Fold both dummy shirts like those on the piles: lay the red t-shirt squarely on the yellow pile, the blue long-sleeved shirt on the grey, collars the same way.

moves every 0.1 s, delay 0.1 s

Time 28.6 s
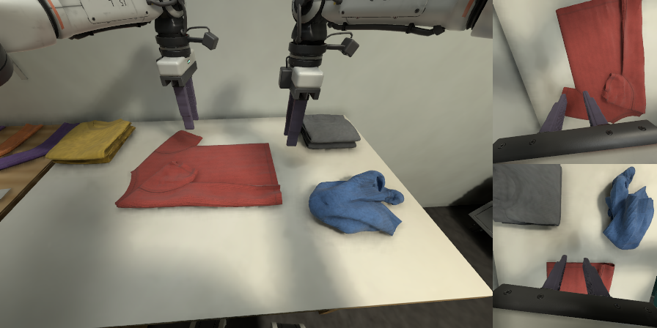C545 R529573349499600490496490401039e574501295 L462573368499600495496495400040e428507304 E503546

R490502511502498500500 L488502510501498500500
R481506523504496500496 L476506519502496500500
R478509526504496500500 L473509521502496500500
R481510522504496500493 L477510519502496500497
R484511518505496500500 L482510516502496500497
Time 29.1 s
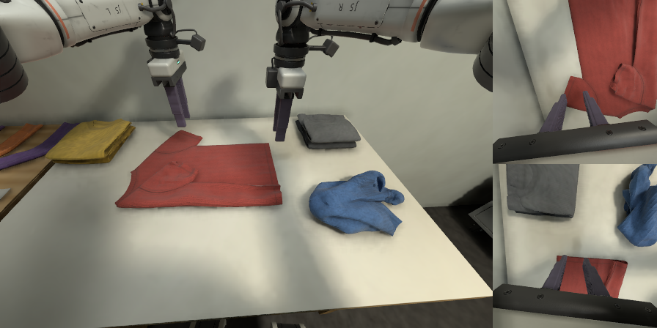C545 R521576359500600495502495400035e562507299 L451576376500600498502498400040e429512306 E503546

R486512515505496500500 L485512513502496500500
R489513511 L489514511502497500500
R491516508 L492516509
R492519506501500500500 L494518507
R494519504 L495518505
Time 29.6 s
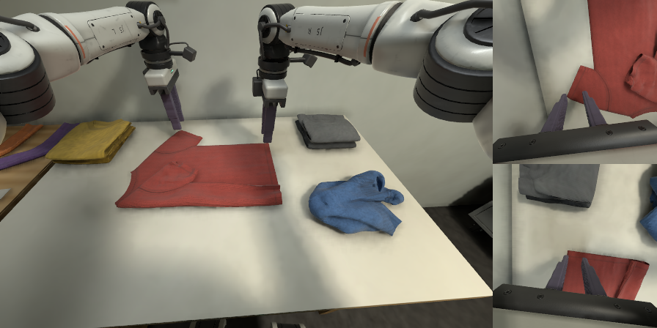C545 R515584364500600500506500400032e555514301 L445584382500600500506500400037e431519308 E503546

R497512502 L498512502
hold
L500500500
hold
R500501500
R500504500 L499504500
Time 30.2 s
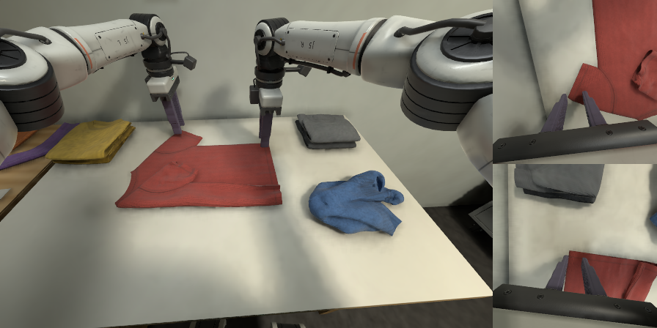C545 R514587365500600500506500400032e554516301 L445587382500600500506500400037e431521308 E503546

R501508500 L499509501
R501510501 L499510501
R501509501 L499508500
R500506500 L499506500
R500504500 L500505500
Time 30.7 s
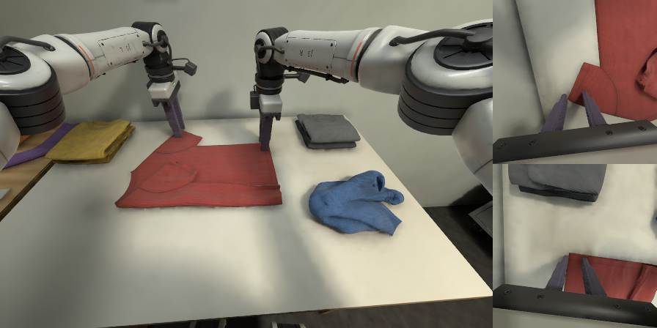C545 R515591365500600500506500400032e555517302 L444591382500600500506500400037e430523309 E503546

R500504500 L501504500
R500503500 L500503500
hold
hold
R500503500500500500495 L500503499500500500495
R500503499500500500490 L500503498500500500490
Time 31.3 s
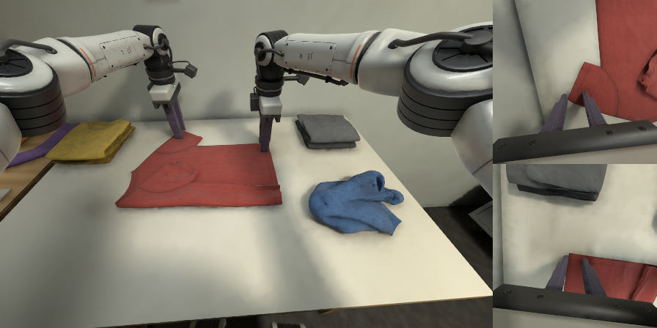C545 R515592365500600500506500400032e555518302 L444592382500600500506500400037e429523309 E503546

R500503498500500500490 L500503497
R500503498 L500503497500500500490
R500503498500499500493 L500502498500500500495
R500503498500499500493 L500502498499500500490
R500503498500500500500 L500503498
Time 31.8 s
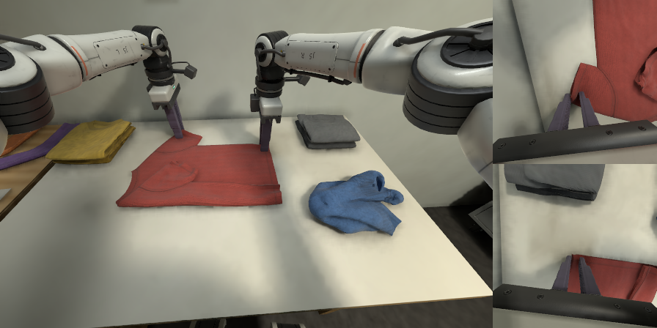C545 R515592364500600500506500400015e556517302 L444592381500600500506500400017e427522308 E503546

R500503498500500500497 L500503498500500500495
L500502498
R500503498500500500494 L500502498500500500494
R500503495499500500494 L501503496500500500494
R500503494 L501503494
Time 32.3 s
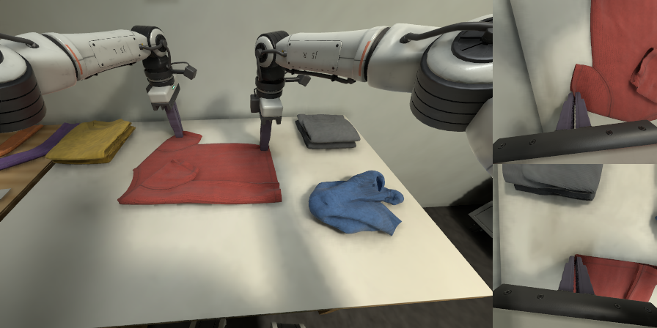C545 R515592363500600501506501400005e558516301 L445592380500600501506500400004e424520307 E503546

R500503495
hold
hold
R500502499 L499502499
R500500499 L499497498
R500498498 L500491497
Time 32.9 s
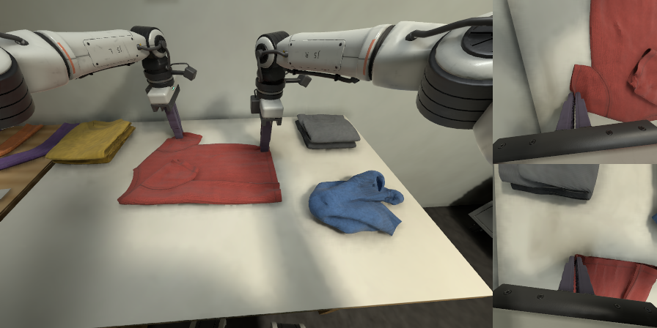C545 R515592362500600500506500400005e559515301 L445592378500600500506500400004e422519307 E503546

R500496498 L500487497
R500494498 L500486497
R500494498 L500486497
R500495498 L501487497
L501492498
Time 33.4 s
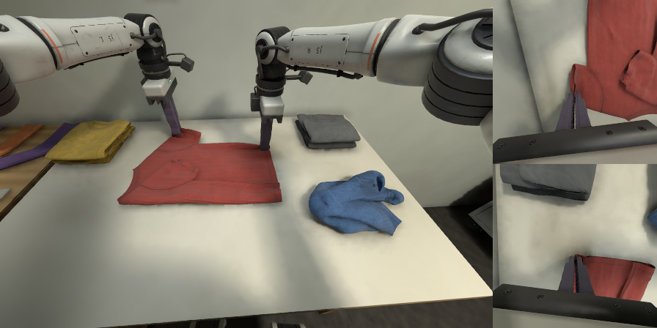C545 R515590361500600500506500400005e559513301 L445585377500600500506500400004e421515305 E503546

R500499500
hold
R500500500
hold
R500499500501500500500 L500495500
R500496500502500500500 L500485500
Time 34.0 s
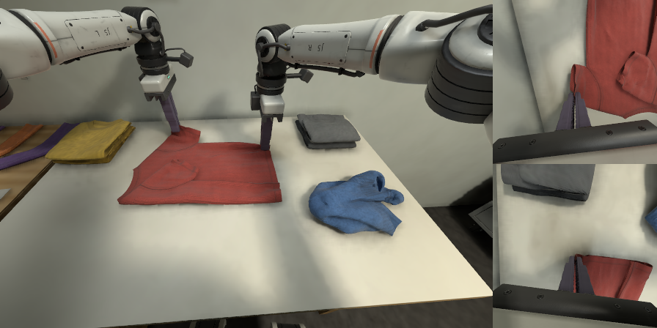C545 R515589360500600500506500400005e560513300 L445583376500600500506500400004e421514305 E503546

R500494499503500500500 L501479497
R500493498503500500500 L502481493
R500494498502500500500e504489496 L501483489e493483491
R500495498502500500500 L500482487501500500500e488482490
R499495497503500500500 L500482484e485484489
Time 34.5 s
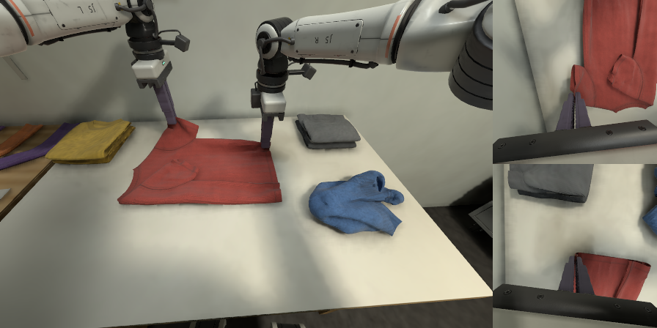C545 R515586360500600505506505400005e562508299 L445573372500600501506501400004e418507301 E503546

R500495497 L501483481501500500500
R500496497502500501500 L502484478
R500497497503500501500 L502485476501500500500
R501497496504500500500 L502487474502500500500
R500497495505500500500 L501489471502500500500
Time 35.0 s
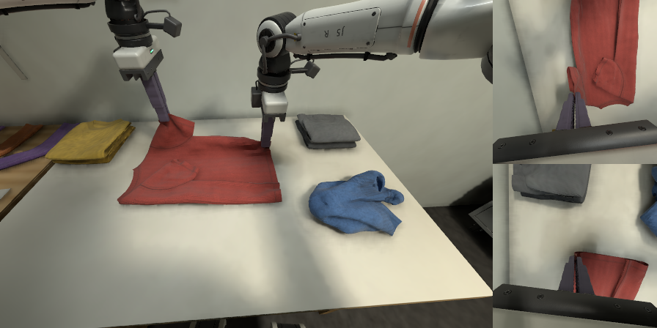C545 R515584358499599511506511401005e566503297 L446564360500600504506504400004e407499293 E503546

R500498494506500500500 L501493470503500500500
R501498493506500500500 L502496470503500500500
R501498491506500501500 L502500469503500500500
R501498490506500501500 L502503469503500500500e482494480
R501499490507500500500 L502506470504500501500
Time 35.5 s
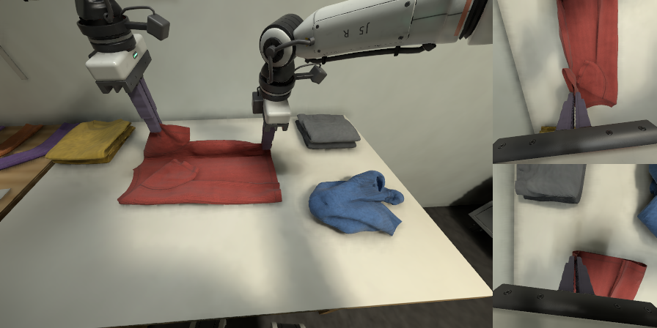C545 R515582353498597523506523403005e572496292 L447563343500599511506511401004e395495281 E503546

R500499489507500500500 L502509472504500501500
R500499489506500501500 L502512474504500500500
R501499490506500501500 L501514477504500500500
R501500490506501500500 L501516479505500500500
R500501491506500500500 L501518482505500500500
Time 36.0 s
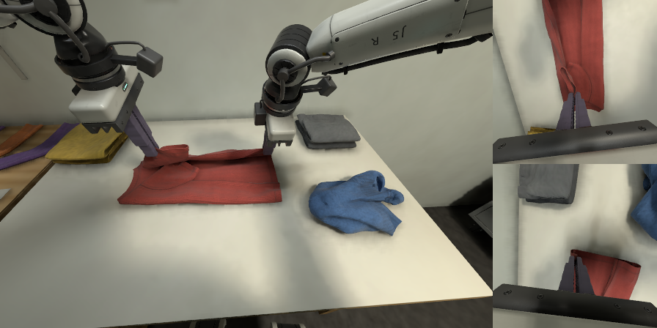C545 R515582348498594535505535406005e575489287 L448570329499598521506521402004e387496273 E503546

R500503491506500500500 L501519484505500500500e489511495
R501504492506500500500 L501519487505500500500e490514498
R501505492506500500500e501494495 L501518490505500500500
R501506491506500501500e503498498 L501517493504500500500
R501507491507500501500e502499499 L500516495504500501500
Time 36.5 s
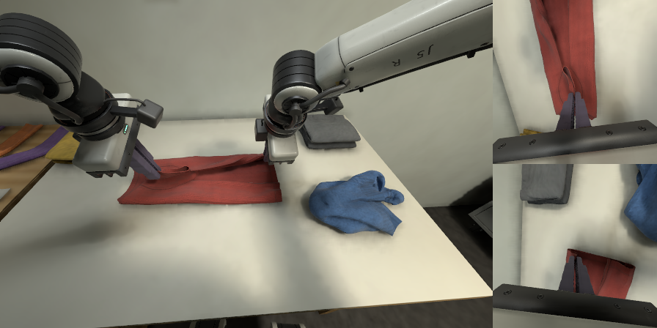C545 R516584343497589546505546411005e575486284 L448580323498595530506530405004e382501272 E503546

R500508492507500500500e500500500 L500514496504500500500e496509502
R500506494505500500500e499501501 L500510497503500500500e496510502
R500503497
L500501500
hold
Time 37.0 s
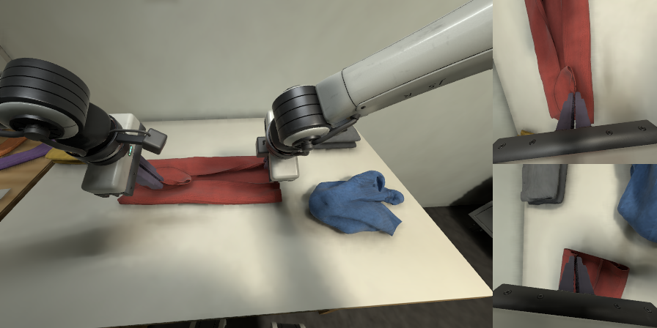C545 R516587340497585552505552415005e575486284 L448584322498594534506534406004e381504273 E503546

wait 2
R500501497
R500501494500500500507 L500499499500500500508
R500500494499500500500 L500499498499500500500
R500499496498500500518 L500499497498500500520
R500498498498500500500 L500499498
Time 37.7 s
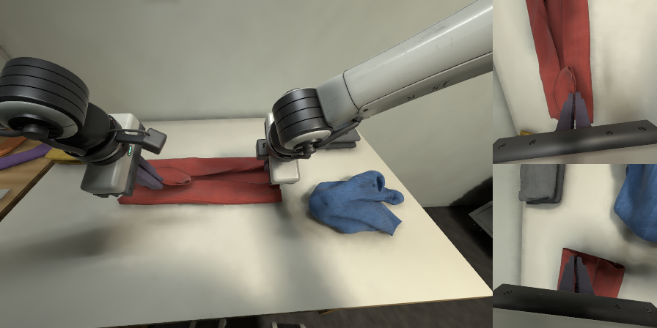C545 R516587338497586551505551414005e576486284 L448584321498594533506533406015e381504273 E503546

R501498498498500500525 L501499498498500500512
R501498497498500500500 L501499497498500500500
R500497497498500500500 L500499496497500500500
R500497495495500499500 L500498494496501499500
R501498492493500499504 L500498493495500499503
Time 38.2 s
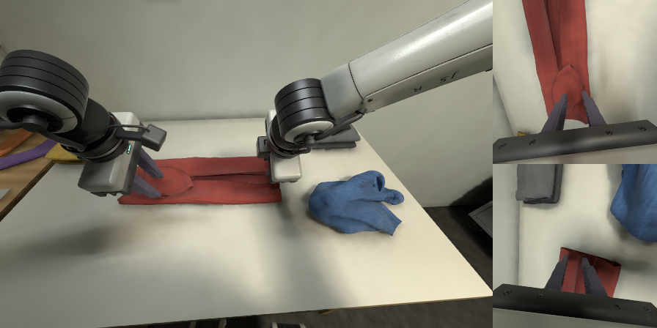C545 R516586337497588548505548412034e577485283 L448583319498596529506529404036e381504272 E503546

R501499489492500500500 L500498490495500500500
R501498489492500500500 L500497489494500500500
R501497489492500499500 L500497490494500500500
R500496489492500499500 L499496492494500500500
R501492491492500500500 L498494494494500500500
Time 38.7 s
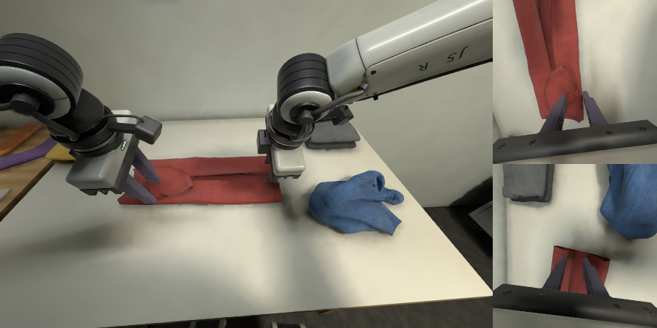C545 R516584331498594534506534406038e580487284 L448582314499598519506519402039e381503272 E503546

R502489492491500500503 L497491496494500499500
R503484494490500499500 L496487497494500499500
R503480494490500499500 L493483497494500500500
R503475495490500499500e501498498 L492480498494500500500e500494495
R503475496491500499500e499497498 L493480499494500500500
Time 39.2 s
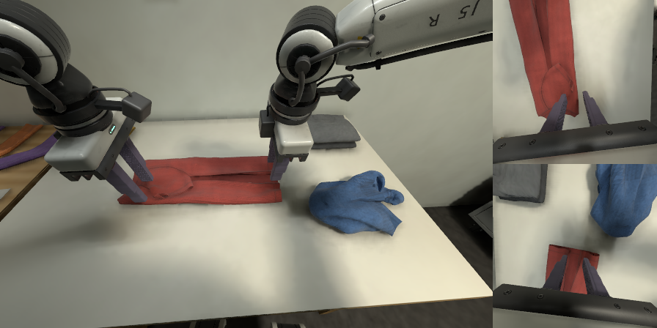C545 R518576327499599517506517402041e583488283 L446575312500600507506507400039e380502270 E503546

R502484497495500500500 L495487499
R501495499 L498496500499500500500
L500499500
L500500500
hold
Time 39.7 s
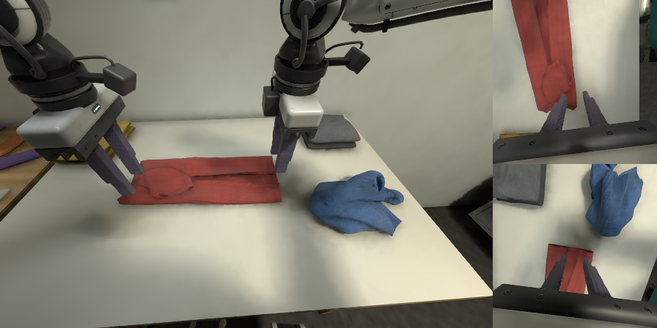C545 R518570326499599510506510401041e583487283 L444570312500600503506503400039e381501270 E503546

hold
R501501496500493499500 L512500514499492500500
R502501491500485498497 L523500528499485500500
R503501489500482498500 L528501533499482500500
R503501489500482498500 L528501532499482500500
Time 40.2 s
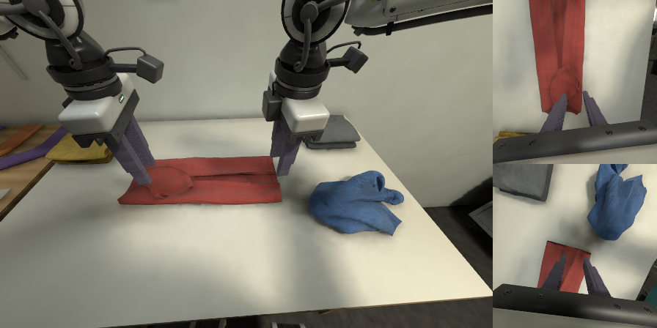C545 R519570323499599510524510403041e585488283 L452570321499600501524501403039e390497278 E503546

R502501490500483498500 L527500530499482500500e534490524
R502502491499483498500 L527500528500482499500e533492520
R502502492500482498500 L527500526500482499500e532495518
R501503492500482498500 L527500524500483500497
R501503494500483498500e503501500 L527500521499483500500
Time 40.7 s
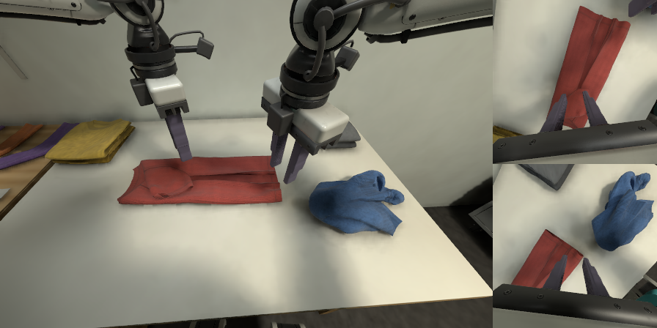C545 R520571318500599511555509417038e588490283 L467570336499600499555499416039e409494291 E503546

R501503495500483498500 L527500517499482499500
R500502497500482499500 L526500513500482499500
R500503498500482499500 L526500511500483500500
R500503499500483499500 L528501508500483501500
R500504500500484499500 L529502506500483502500
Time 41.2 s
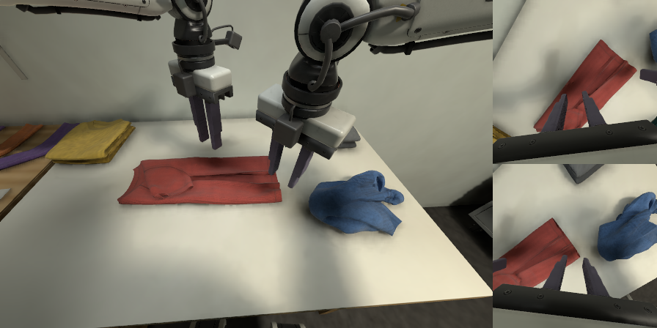C545 R520573316499599510579507440038e590492284 L482570343499600497580498439036e426494297 E503546

R499505501500484499500 L530504505500484502500
R499505501501484500500 L531507505501484502500
R499506501501484500500e503505502 L532508504501484502500
R499506502501484500500e502504502 L532509504501484502500
R498507501500484500500 L530510504500484501500
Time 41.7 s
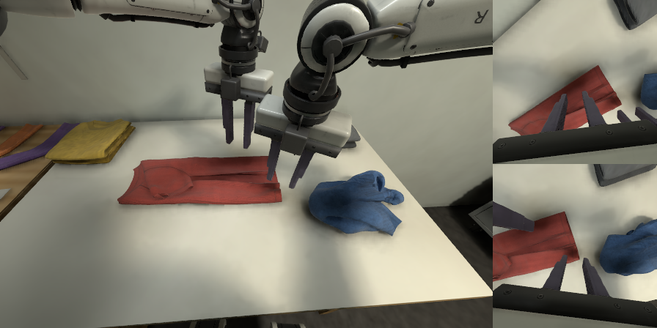C545 R519576317496599511594507467038e592496285 L499574346496600496594503467036e445497300 E503546

R498508501500484500500 L528511504500484501500
R498508502501484500500 L525511504501484502500
R498508501501484500500 L523511502501484502500
R498508501501484500500 L518511502500484502500
R499508501500485500500 L514511502500485502500e517516501
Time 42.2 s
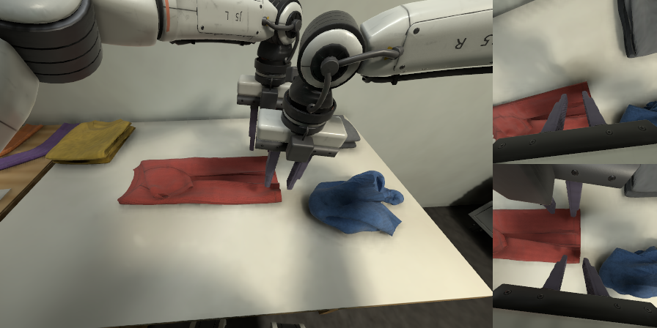C545 R518580318493599510600507497038e593501287 L512580347494600495600506498036e461505301 E503546

R499508500500491500500 L510510501501491501500e509514503
R499509500 L507509500e504510503
R499510500 L504509501e502509503
R499509500500500500500 L503509501500500500500e501509503
R499505500 L502506500e500506502
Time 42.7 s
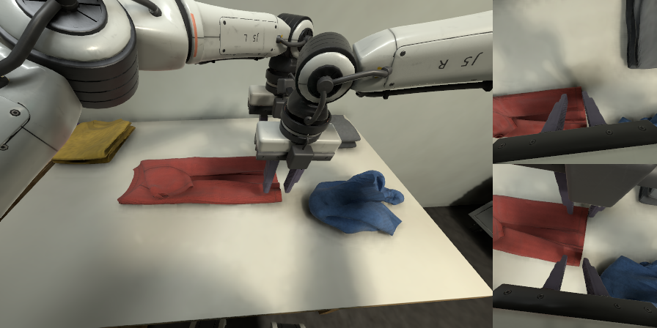C545 R518585318492599510600507506038e593503289 L516585347493600495600507506036e464511302 E503546

Le499500500
hold
R500501500
hold
R500503499 L500503500
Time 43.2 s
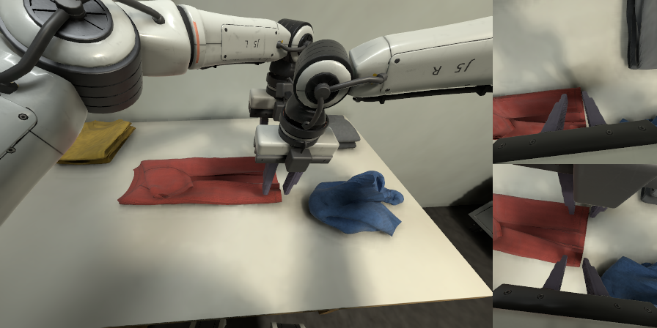C545 R518586318492599510600507506038e593504289 L516586347493600495600507506036e464511303 E503546

R500508499 L500509500
R499511499 L500512500
R499510500 L500511500
R500508500 L500508500
R500506500 L500506500
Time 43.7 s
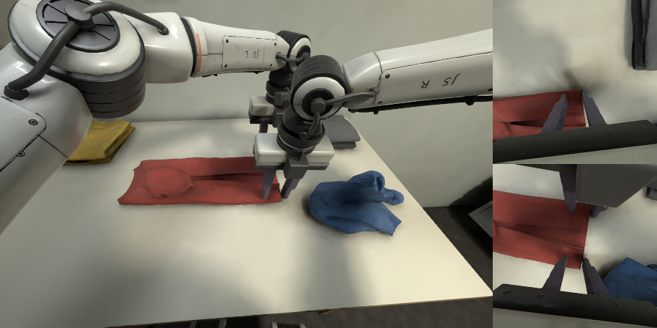C545 R518591318492599510600507506038e593506290 L516591347493600495600507506036e464513303 E503546

R500505500 L500505500
R500504500500500500497 L500504500
R500503500500500500508
L500501500
hold
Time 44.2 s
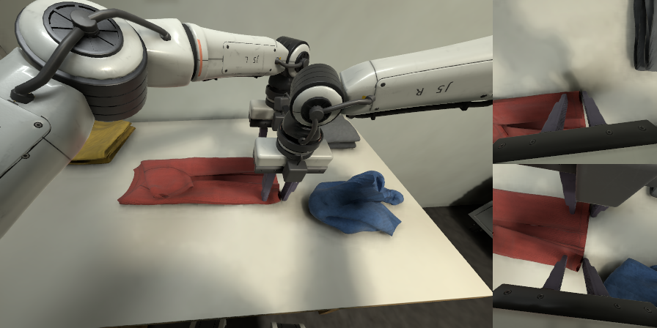C545 R517592318492599510600507506035e593506291 L516592347493600495600507506036e464514304 E503546

hold
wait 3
R500501500500500499494 L499501500500500499494
R499501500500500499490 L498501500500500499490
R498501500500500500500
R498501500500500500490 L499501500500500500495
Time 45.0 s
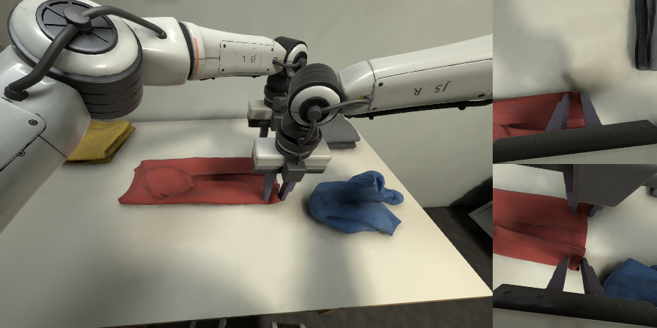C545 R517592318492599510600507506026e592506291 L516592347494600495600507506026e463514304 E503546

hold
R499502500500500500497 L498501500500500500495
R498502500e497497500
R499501500500500500495 L499502501500500500496
R499502500 L498502501
